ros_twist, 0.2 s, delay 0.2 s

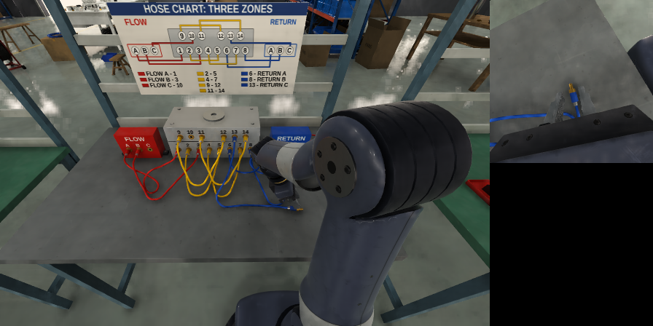R 400 -15 55, -7 -50 -87, -99 12 1, 30. Base. Head 0 44. Camera 23 153 585, 72 0 -69, 0 -100 0

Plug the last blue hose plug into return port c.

twist: {linear: {x: 0.002, y: 0.003, z: -0.051}, angular: {x: 0.00, y: 0.00, z: 0.00}}
gripper: {position: 0.030}
cmd_vel: {linear: {x: 0.000, y: 0.000}, angular: {z: 0.00}}
head: {pan: 0.00, tilt: 0.00}
